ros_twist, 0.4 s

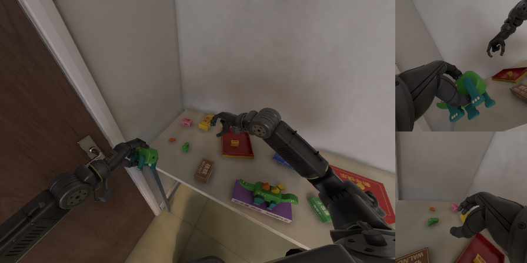R 531 -180 202, 22 42 -88, 95 12 29, 39, tips 12 13 104, 20 65 105, 5 65 105, -9 34 56, -18 33 50. L 473 103 191, 37 -61 -70, -63 39 -68, 43, tips 13 -12 105, 19 -67 105, 5 -67 105, -7 -25 63, -16 -28 66. Base. Camera 133 -18 600, 70 -15 -70, -21 -98 0

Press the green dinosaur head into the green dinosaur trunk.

right_twist: {linear: {x: 0.000, y: 0.000, z: -0.008}, angular: {x: 0.00, y: 0.00, z: 0.00}}
right_gripper: {position: 0.039}
right_thumb: {thumb_x: 0.000, thumb_y: 0.000, thumb_z: 0.000}
right_index: {index_x: 0.000, index_y: 0.000, index_z: 0.000}
right_middle: {middle_x: 0.000, middle_y: 0.000, middle_z: 0.000}
right_ring: {ring_x: 0.000, ring_y: 0.000, ring_z: 0.000}
right_little: {little_x: 0.000, little_y: 0.000, little_z: 0.000}
left_twist: {linear: {x: 0.001, y: 0.001, z: -0.008}, angular: {x: 0.00, y: 0.00, z: 0.00}}
left_gripper: {position: 0.028}
left_thumb: {thumb_x: 0.000, thumb_y: 0.000, thumb_z: 0.000}
left_index: {index_x: 0.000, index_y: 0.000, index_z: 0.000}
left_middle: {middle_x: 0.000, middle_y: 0.000, middle_z: 0.000}
left_ring: {ring_x: 0.000, ring_y: 0.000, ring_z: 0.000}
left_little: {little_x: 0.000, little_y: 0.000, little_z: 0.000}
cmd_vel: {linear: {x: 0.000, y: 0.000}, angular: {z: 0.000}}
